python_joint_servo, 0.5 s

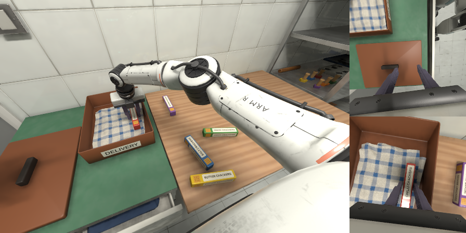R joints 92 -4 -119 35 106 -64 43, 673 -49 36, 26 -2 -97, -6 -100 0, 41. L joints 114 63 -104 103 102 -95 -51, 440 338 182, 0 0 -100, -100 0 0, 66. Torso joints 344. Base. Head -25 44. Camera 144 -35 497, 65 -30 -69, -42 -91 0
right.servo_j([1.613, -0.076, -2.080, 0.612, 1.844, -1.125, 0.742])
right.gripper.move(0.041)
left.servo_j([1.998, 1.106, -1.819, 1.792, 1.785, -1.660, -0.894])
left.gripper.move(0.066)
torso.move(0.344)
base.move(0.000, 0.000, 0.000)
head.move(-0.436, 0.768)

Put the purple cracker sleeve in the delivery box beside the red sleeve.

right.servo_j([1.678, -0.070, -2.114, 0.644, 1.907, -1.145, 0.743])
